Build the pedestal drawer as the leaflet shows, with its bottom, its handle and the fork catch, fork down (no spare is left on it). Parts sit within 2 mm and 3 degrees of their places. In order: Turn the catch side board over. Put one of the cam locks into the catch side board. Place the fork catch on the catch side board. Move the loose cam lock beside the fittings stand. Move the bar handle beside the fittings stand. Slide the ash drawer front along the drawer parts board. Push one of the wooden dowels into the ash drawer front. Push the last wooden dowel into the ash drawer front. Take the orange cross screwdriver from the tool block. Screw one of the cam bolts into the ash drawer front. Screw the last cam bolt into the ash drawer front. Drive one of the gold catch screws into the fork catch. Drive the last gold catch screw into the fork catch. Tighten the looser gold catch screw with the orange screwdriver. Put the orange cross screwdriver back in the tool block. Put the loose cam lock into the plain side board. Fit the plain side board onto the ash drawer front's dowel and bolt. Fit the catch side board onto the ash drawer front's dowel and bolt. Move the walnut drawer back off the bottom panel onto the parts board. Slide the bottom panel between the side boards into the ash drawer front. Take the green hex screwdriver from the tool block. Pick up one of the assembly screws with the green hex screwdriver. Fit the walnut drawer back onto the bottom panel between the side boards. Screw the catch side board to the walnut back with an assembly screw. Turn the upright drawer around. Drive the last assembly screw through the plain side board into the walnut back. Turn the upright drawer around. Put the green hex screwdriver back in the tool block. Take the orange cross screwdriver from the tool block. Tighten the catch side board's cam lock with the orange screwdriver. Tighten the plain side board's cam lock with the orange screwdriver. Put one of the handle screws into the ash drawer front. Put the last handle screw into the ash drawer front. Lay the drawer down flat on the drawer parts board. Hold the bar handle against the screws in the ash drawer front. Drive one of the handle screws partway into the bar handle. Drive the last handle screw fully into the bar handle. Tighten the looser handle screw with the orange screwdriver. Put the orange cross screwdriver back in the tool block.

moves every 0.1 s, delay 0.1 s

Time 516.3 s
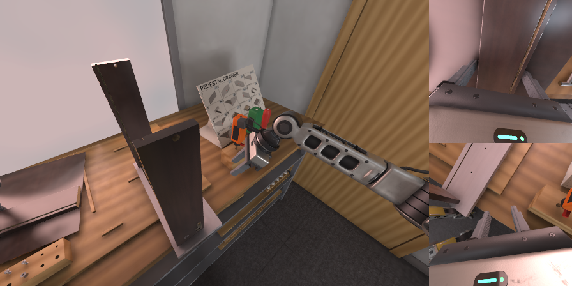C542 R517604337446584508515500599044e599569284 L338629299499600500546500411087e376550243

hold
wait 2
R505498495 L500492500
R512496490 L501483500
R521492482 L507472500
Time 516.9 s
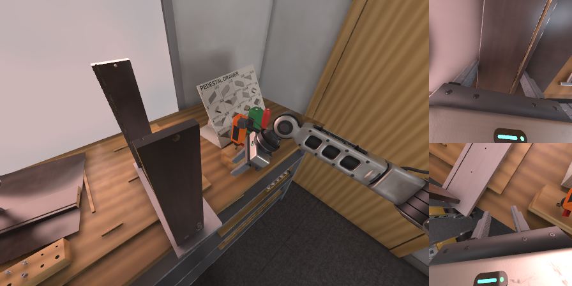C542 R518604336446584508515500599044e600568283 L338628299499600500546500411087e376549242

R529489475 L515467500
R533488471 L528471501
R534488469 L540480501
R534488470 L548486501
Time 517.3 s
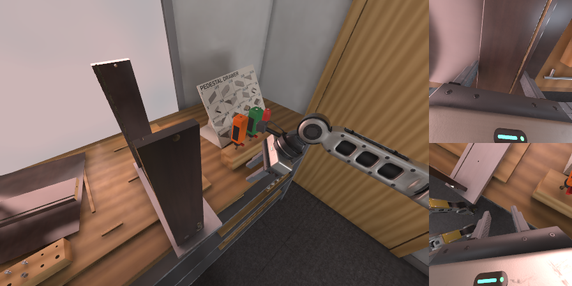C542 R530600326446584508515500599044e612563274 L344616300499600500547501412087e373543235

R531489473 L551488501500500498500
R523492480 L552489501
R514495487 L552490501
R507497494 L550490502
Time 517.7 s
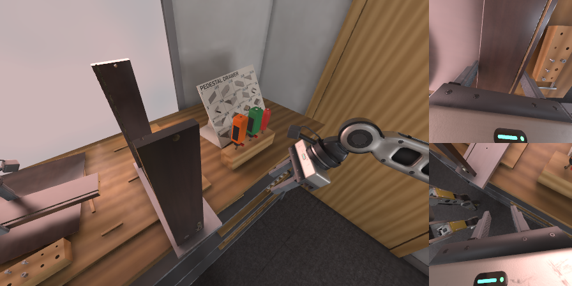C542 R543595314446584508515500599044e625550259 L369610300499600500547500412087e372539230

L547490502e500498504
L536492501
R500501500 L523495501
L511498500
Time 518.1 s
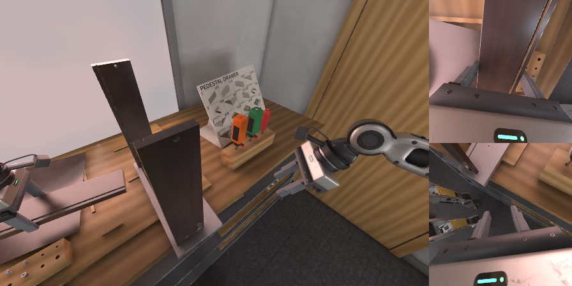C542 R544595313446584508515500599044e625549258 L385607300499600500547500412087e372539231

hold
hold
hold
B500500495
B500500482
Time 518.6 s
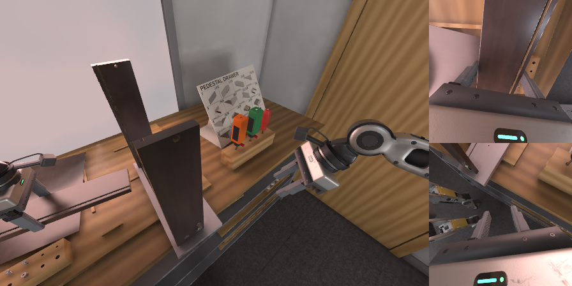C542 R544595313446584508515500599044e626549258 L388606300500600500547500412087e372539231

L501499501 B500500464
R501500500 B500500449
B500500443
R501500499 L501499501 B500500446
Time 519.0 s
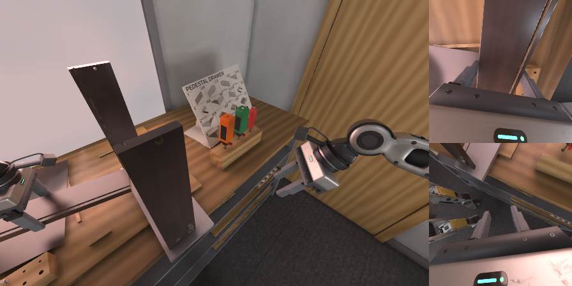C542 R544595313446584508515500599044e626549258 L388606301500600500547500411087e372539231

B500500458
R500500500 L500499500 B500500475
L499499499 B497500492
R499500501 L499499498 B488500501
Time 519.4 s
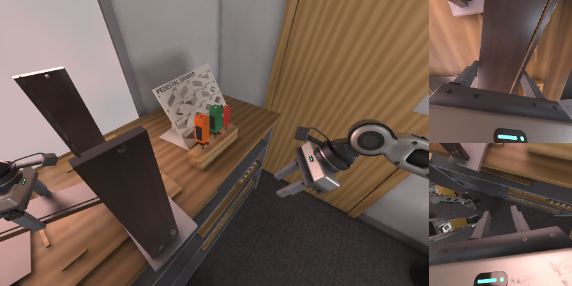C542 R544595313446584508515500599044e626549257 L388606301500600500547500412087e372539231

B474500502
B461500501
B450500500
B443500500
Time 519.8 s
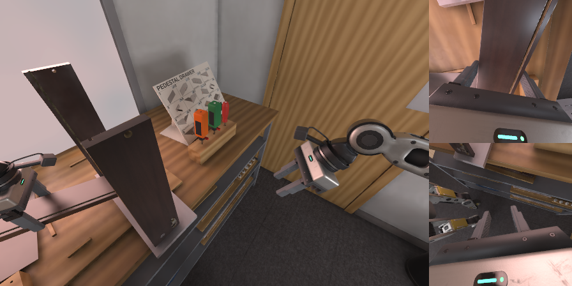C542 R544595313446584508515500599044e626549258 L388607300500600499547500412087e372539231

B440500501
B442500501
B447500500
B456500500
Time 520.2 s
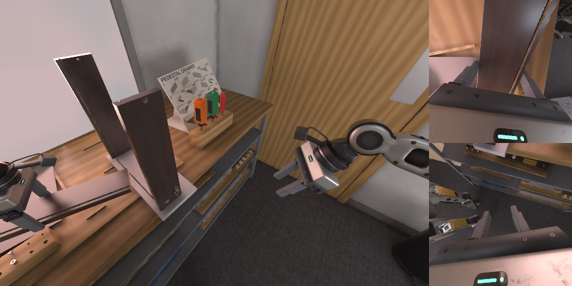C542 R544595313446584508515500599044e625549258 L388606300500600500547500412087e372539232

B467500500
B480500500
B493500502
B500500509
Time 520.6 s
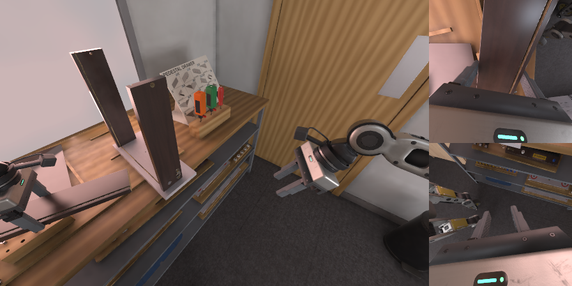C541 R544595313446584508515500599044e625549259 L388606301500600500547500412087e372539232

B502500522
R499500499 L499499500 B501500535
R499499499 B500500547
R499500500 L499499499 B499500557
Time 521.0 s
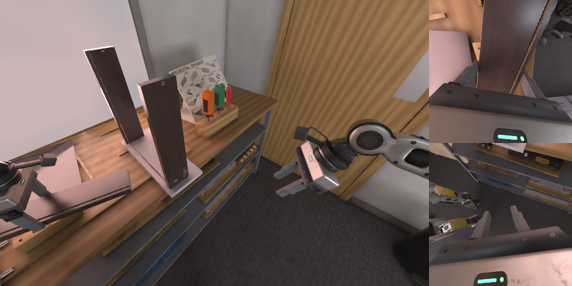C542 R544595313446584508515500599044e625549258 L388606300500600500547500412087e372539231

B499500565
L500499499 B499500571
B500500573
B500500573
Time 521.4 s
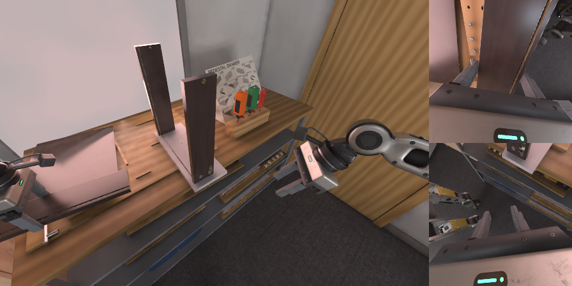C542 R544595313446584508515500599044e625549258 L388606300500600500547500412087e372539231

R500500500 B500500570
B500500564
B500500556
B500500546
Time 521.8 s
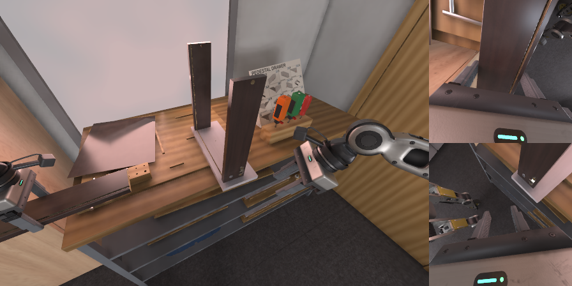C542 R544595313446584508515500599044e625549261 L388606300500600500547500412087e372539228

B500500535
B500500522
R501500500 L501499501 B500500509
L502499502
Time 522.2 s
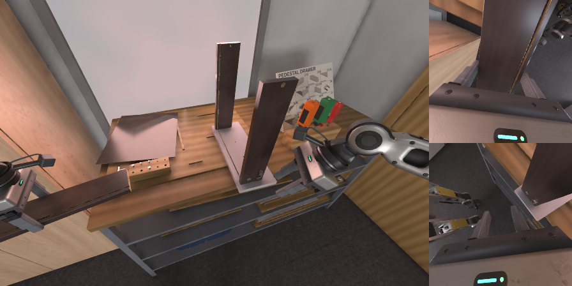C542 R544595313446584508515500599044e625549258 L388606300500600500547500412087e372539231

R501500500
hold
hold
R499491500500500501540 L507496501501501497500
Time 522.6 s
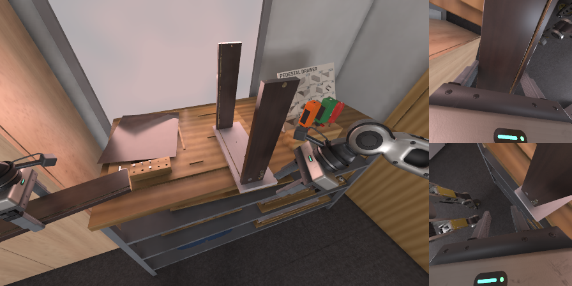C542 R544595313446584508515500599044e625549258 L388606301500600500547500412087e372539231

R498481500500499502540 L515493503502501494500
R498467500500498504540 L526488506503502489500
R496455501500498505527 L535484508504503485500
R495448501500497506500 L541482509505503484500
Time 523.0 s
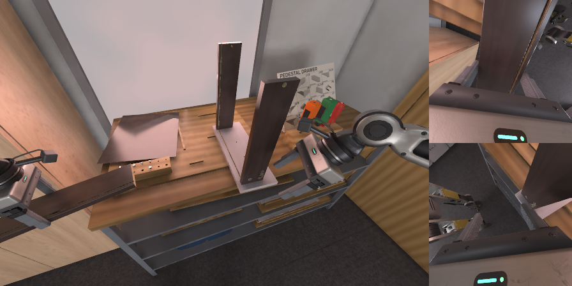C542 R543586313443582507513501599092e626547259 L395604302509600502545498411087e372539232

R495446501500497506500 L543481509506503483500
R495446501500497506500 L543481509506503482500
R495446501500497506500 L542480509505503482500
R495446501500497506500 L542480509505504483500
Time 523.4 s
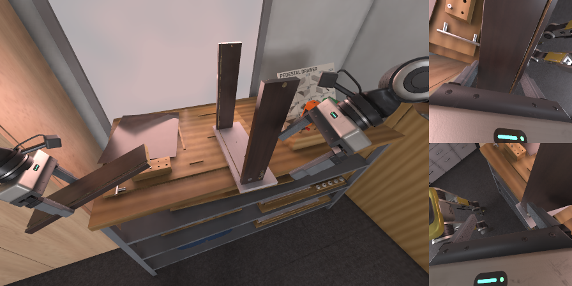C542 R541563314436577505509501600110e624546263 L413596306533594509540495408087e372539233

R495446501500497507500 L543480509506504483500
R495446501500497507500 L542480508505503482500
R495446501500498506500e487489525 L542479509505503482500
R495445501501498506500e486485525 L542479509505503482500
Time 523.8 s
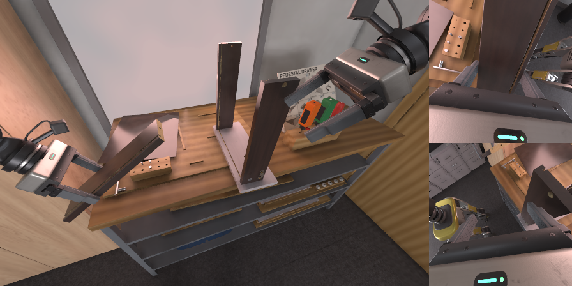C542 R539536314428569502504502600110e618543276 L434586310560579514532492406087e373543237

R495446501501497507500e484483525 L541479509506504483500
R494447501500497507500 L541479508506504483500
R491450502500497506500 L541478508505503482500e506510515
R482461506500498506500 L540478508505503482500
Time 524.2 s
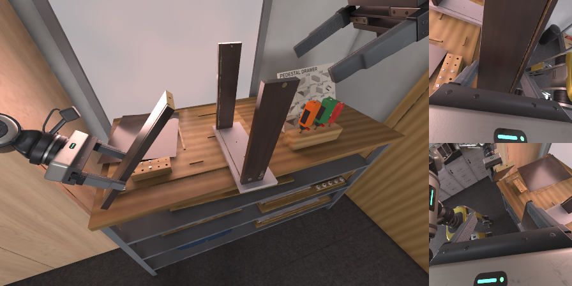C542 R537515315422563499500502600110e612537285 L450579314577562515525492404087e375547241

R472474510500498507500 L540478508506503483500
R463489514500497507500 L540478508505503483500
R459503515500497506500 L540477508505503483500
R465520513500498506500 L540478508505503482500
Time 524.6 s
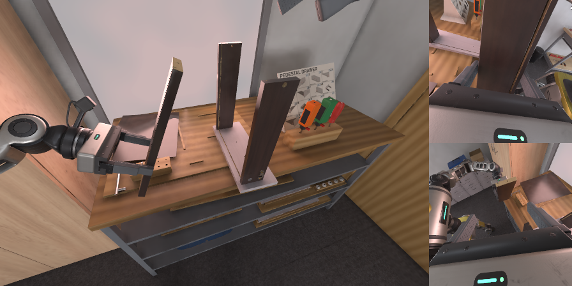C542 R526502319417555496496502600110e602532295 L468569317591539515519494402087e379553249

R475533509501498507500 L539478507506503482500
R483541506501498507500e504533493 L538479507505503484500e521522520
R487543504500498506500 L535480506505503485500e522519520
R491534503500498504500 L526485505504502488500e519515515
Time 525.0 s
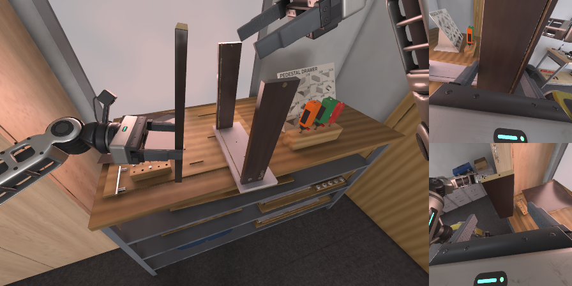C542 R513515323412547493492500600110e599542296 L486559321598513512513497401087e388564258

R495522502500499502500 L516490503502501492500e514511509
R498510500 L507494501501501496500e508506504
R499503499 Le503503501
hold
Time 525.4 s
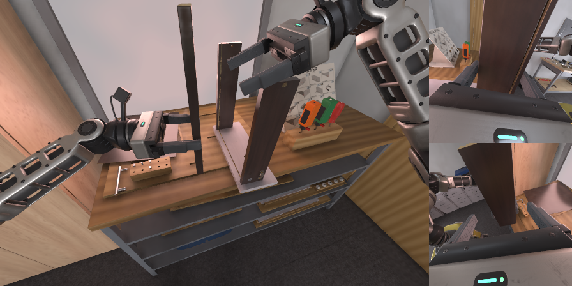C542 R510526324410544491490500600110e600550293 L494555322600500510510500400087e394569262

hold
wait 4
L500499499
hold
hold
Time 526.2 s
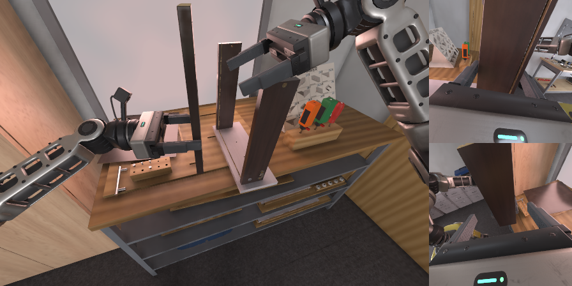C542 R510526324411544491490500600110e600550293 L494555322600500510510500400087e394569262

hold
R495500500
R488500499
R479501497 L500499500500500500500
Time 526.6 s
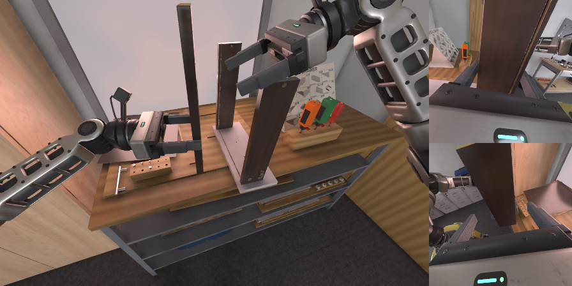C542 R509526324411544491490500600110e599550294 L494555322600500510510500400087e394569262

R472501496
R472500497
R476500497
R482500498
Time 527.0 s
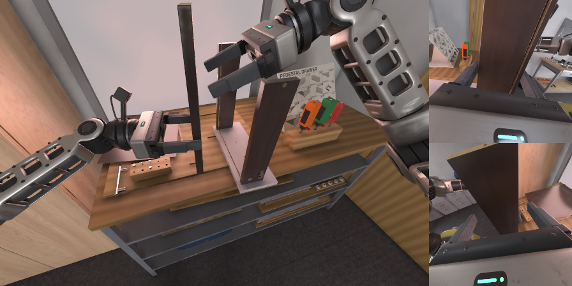C542 R496526322411544491490500600110e591550299 L494555322600500510510500400087e394569262

R487500499
R491500499
R494500499
hold
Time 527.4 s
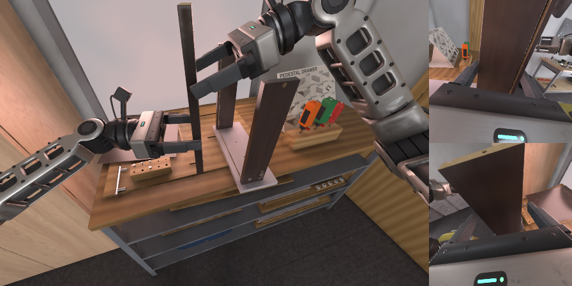C542 R492526322411544491490500600110e589550300 L494555322600500510510500400087e394569262

hold
R500500500500501500460
R500500500500501500460
R500500500500500500460
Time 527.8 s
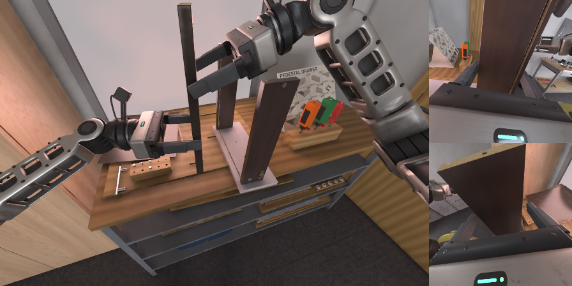C542 R491526322411544492491500600092e588549300 L494555322600500510510500400087e394569262

R501500500500500500490
R501500500500500500490
R500500500500500500490
R500500500
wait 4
L500500500500500500523
